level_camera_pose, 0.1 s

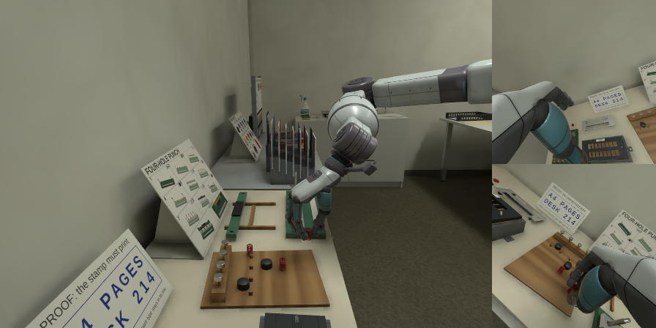R 147 388 737, -1 100 0, -100 -1 -6, 8, tips 21 44 153, 34 74 155, 9 70 154. L 110 -110 402, 0 100 0, 98 0 20, 119, tips 22 14 152, 30 -130 154, 6 -130 154. Camera 479, -1 26 96, 100 4 0
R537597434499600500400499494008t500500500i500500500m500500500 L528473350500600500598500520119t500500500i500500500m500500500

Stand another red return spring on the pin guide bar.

R537591442499600500400499494000t500504499i499498499m500499499 L528473351500600500598500520119
